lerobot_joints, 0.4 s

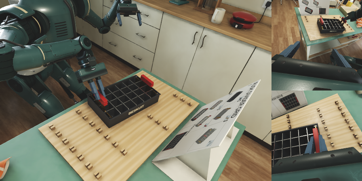R joints 111 60 -114 139 -124 95 114, 410 -285 122, 52 -37 -77, -58 -82 0, 15. L joints 18 45 24 130 -84 97 -14, 377 256 228, 46 -69 -56, -83 -55 0, 110. Torso joints 293. Base. Camera 625 -815 633, -11 77 -63, 96 24 12
{"right_j1.pos": 110.7, "right_j2.pos": 60.1, "right_j3.pos": -113.9, "right_j4.pos": 138.8, "right_j5.pos": -124.4, "right_j6.pos": 94.6, "right_j7.pos": 113.8, "right_grip.pos": 14, "left_j1.pos": 18.0, "left_j2.pos": 44.9, "left_j3.pos": 24.5, "left_j4.pos": 130.2, "left_j5.pos": -83.7, "left_j6.pos": 96.9, "left_j7.pos": -14.5, "left_grip.pos": 100, "t1.pos": 292.7, "forward.pos": 0.0, "left.pos": 0.0, "turn_left.pos": 0.0}

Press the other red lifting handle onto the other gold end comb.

{"right_j1.pos": 109.3, "right_j2.pos": 59.3, "right_j3.pos": -114.4, "right_j4.pos": 138.5, "right_j5.pos": -125.7, "right_j6.pos": 94.5, "right_j7.pos": 115.3, "right_grip.pos": 0, "left_j1.pos": 18.0, "left_j2.pos": 44.9, "left_j3.pos": 24.5, "left_j4.pos": 130.2, "left_j5.pos": -83.7, "left_j6.pos": 96.9, "left_j7.pos": -14.5, "left_grip.pos": 100, "t1.pos": 292.7, "forward.pos": 0.0, "left.pos": 0.0, "turn_left.pos": 0.0}
